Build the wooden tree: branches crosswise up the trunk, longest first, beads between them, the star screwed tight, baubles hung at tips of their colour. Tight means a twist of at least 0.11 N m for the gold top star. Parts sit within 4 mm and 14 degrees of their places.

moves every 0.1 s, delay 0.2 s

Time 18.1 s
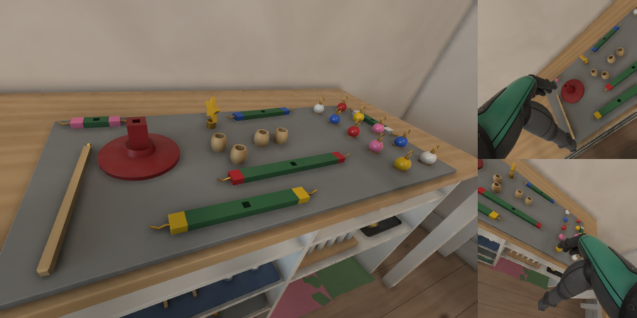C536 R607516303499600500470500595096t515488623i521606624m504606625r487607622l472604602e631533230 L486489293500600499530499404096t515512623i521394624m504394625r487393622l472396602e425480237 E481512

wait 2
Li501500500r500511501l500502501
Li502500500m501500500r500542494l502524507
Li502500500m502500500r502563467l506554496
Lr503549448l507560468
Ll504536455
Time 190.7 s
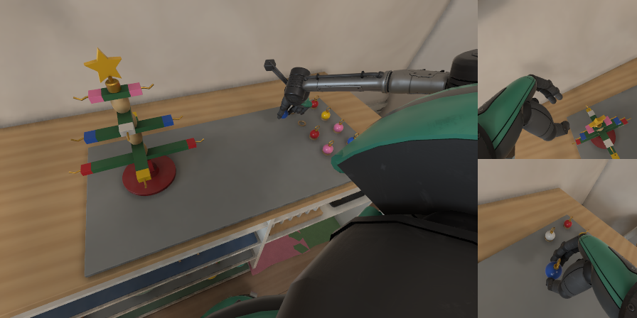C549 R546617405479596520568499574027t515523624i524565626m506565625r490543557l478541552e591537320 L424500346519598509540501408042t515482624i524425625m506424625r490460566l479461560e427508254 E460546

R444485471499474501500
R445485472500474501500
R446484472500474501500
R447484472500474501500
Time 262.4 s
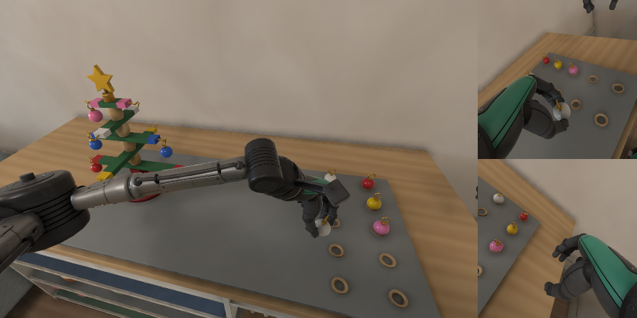C538 R617584314500600500526500597048t515515624i524578626m506578625r490540566l478539559e627543208 L536598319521596481432501427027t515476624i524434626m507435626r489458557l478458552e426563302 E514530

L462487523499470500500
L462486523499470501500e485491496
L464487522500471501500e488490498
L466488521500473501500
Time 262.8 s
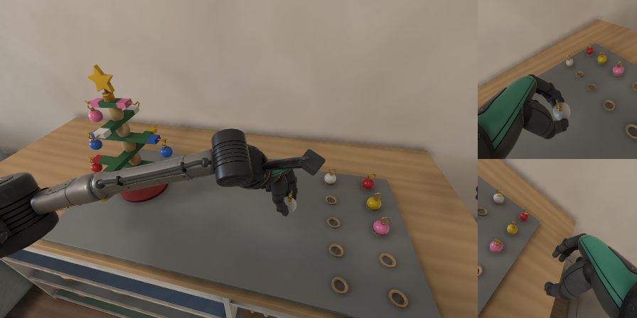C538 R617584314500600500526500597048t515515624i524578626m506578625r490540566l478539559e627543208 L520592329528596492470501405027t515476624i524434626m507435626r489458557l478458552e416561299 E514530

L474491516499479501500
L483493511499487501500
L492497505500494501500
L498499502500498501500
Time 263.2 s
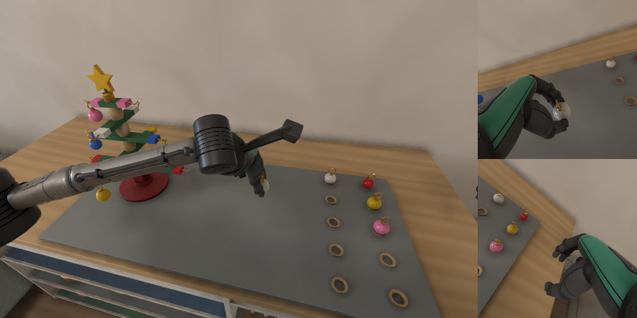C538 R617584314500600500526500597048t515515624i524578626m506578625r490540566l478539559e627543208 L507587337529596502504501400027t515476624i524434626m507435626r489458557l478458552e411558298 E514530

hold
hold
B500500501
B501504510
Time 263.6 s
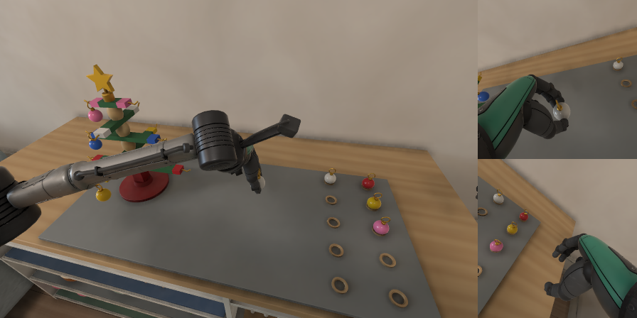C538 R617584314500600500526500597048t515515624i524578626m506578625r490540566l478539559e627543208 L506586338528596503507501400027t515476624i524434626m507435626r489458557l478458552e411557298 E514530

B502510526
B504516542
B505521555
L497501501 B505523562
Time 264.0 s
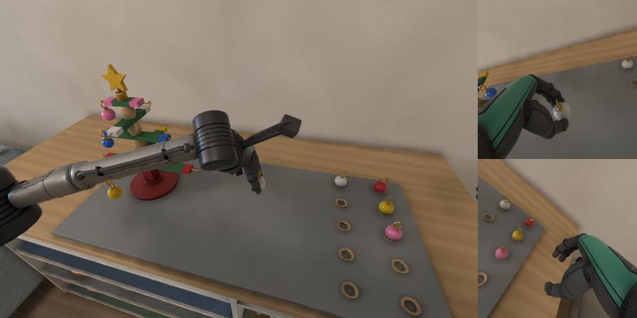C538 R617584314499600500526500596048t515515624i524578626m506578625r490540566l478539559e626543205 L506586338528596503507501400027t515476624i524434626m507435626r489458557l478458552e413557300 E514530

B504523562
B504521556
B503517544
B502510527
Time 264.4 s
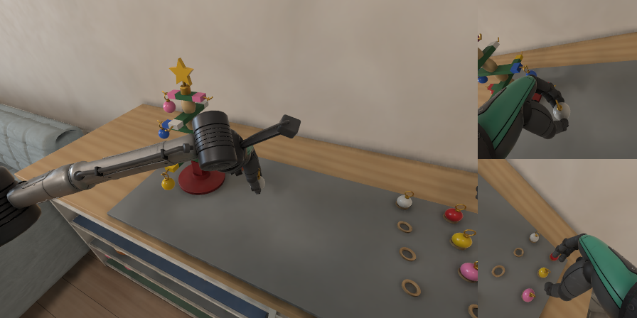C538 R617584314500600500526500597048t515515624i524578626m506578625r490540566l478539559e628543204 L506587338528596503507501400027t515476624i524434626m507435626r489458557l478458552e414557299 E514530

hold
hold
hold
hold
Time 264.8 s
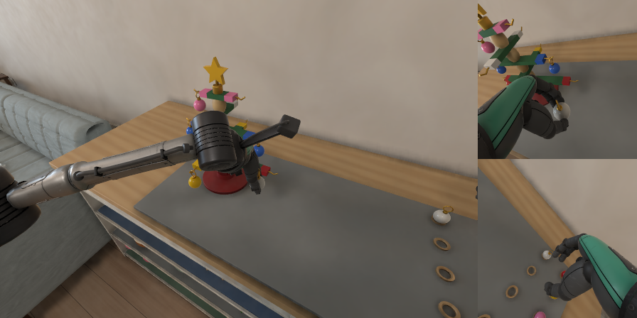C538 R617584314500600500526500597048t515515624i524578626m506578625r490540566l478539559e627543208 L506587338528596503507501400027t515476624i524434626m507435626r489458557l478458552e412557297 E514530

hold
hold
hold
hold
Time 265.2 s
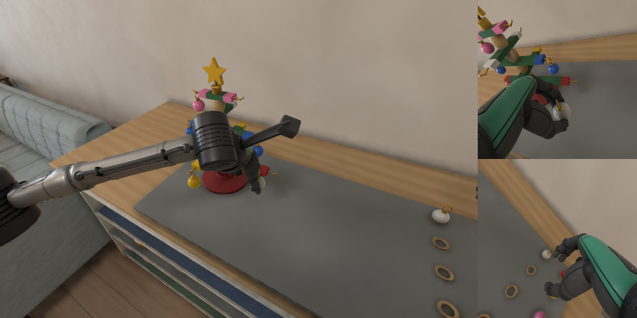C538 R617584314500600500526500597048t515515624i524578626m506578625r490540566l478539559e627543207 L506587338528596503507501400027t515476624i524434626m507435626r489458557l478458552e412557298 E514530

E494499
E474497
E445494
E422492
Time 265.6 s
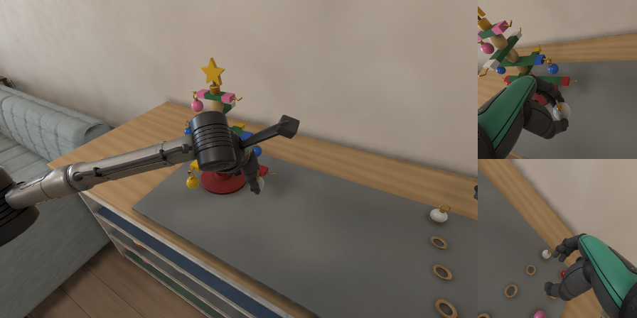C538 R616584316500600500525500597048t515515624i524578626m506578625r490540566l478539559e627543209 L505587338528596503509501400027t515476624i524434626m507435626r489458557l478458552e410557297 E514530

E418492
E437494
hold
hold
